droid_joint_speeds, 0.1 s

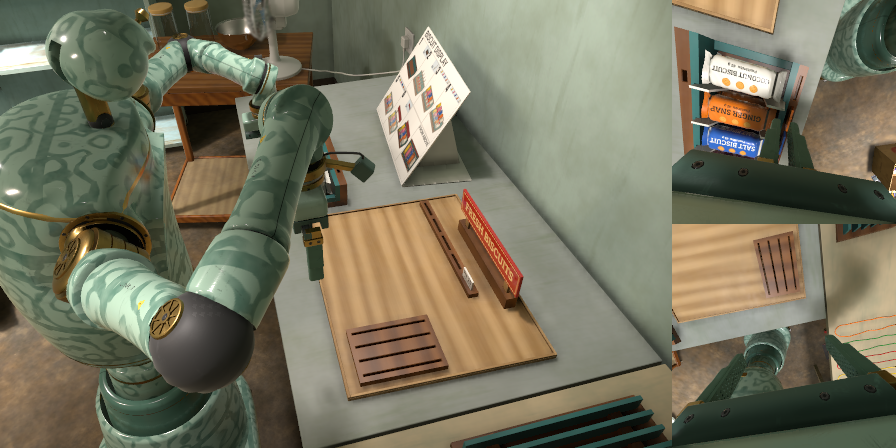R joints 141 57 -98 122 -102 126 -158, 370 -244 314, 0 0 -100, 0 -100 0, 110. L joints 91 71 -80 133 126 -113 7, 376 290 123, 1 0 -100, -100 2 -1, 12. Torso joints 273. Base. Camera 294 -793 838, 16 73 -66, 97 -24 -3

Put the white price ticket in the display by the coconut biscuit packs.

[0.01, 0.01, 0.01, 0.02, 0.01, 0.01, 0.02, 0.00, 0.21, -0.80, -0.10, -0.51, 0.09, -0.11, 0.59, 0.89, 0.000, 0.000, 0.000, 0.00]
